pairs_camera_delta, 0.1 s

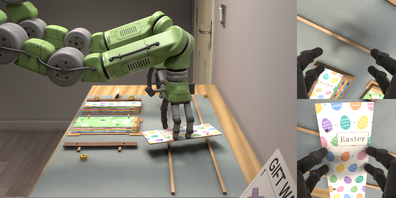R 81 88 1105, 2 95 30, -29 -28 91, 68, tips 18 -41 147, 18 43 147, -18 43 147, -18 -44 146. L 44 -32 1461, 1 95 30, 40 27 -87, 86, tips 18 51 147, 18 -51 147, -18 -51 147, -18 51 147. Base. Camera 1289, -1 -95 -30

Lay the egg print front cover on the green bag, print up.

R: position x=-28 y=-9 z=+22 rotation rx=-0.4 ry=-22.8 rz=-6.6 grip=-15 thumb thumb_x=+0 thumb_y=+11 thumb_z=-2 index index_x=+0 index_y=-15 index_z=-2 middle middle_x=+0 middle_y=-15 middle_z=-2 ring ring_x=+0 ring_y=+16 ring_z=-2 | L: position x=+0 y=+0 z=+0 grip=+1 index index_x=+0 index_y=+0 index_z=+0 middle middle_x=+0 middle_y=+0 middle_z=+0 ring ring_x=+0 ring_y=+0 ring_z=+0 | base forward=+0 left=+0 turn_left=+0.0
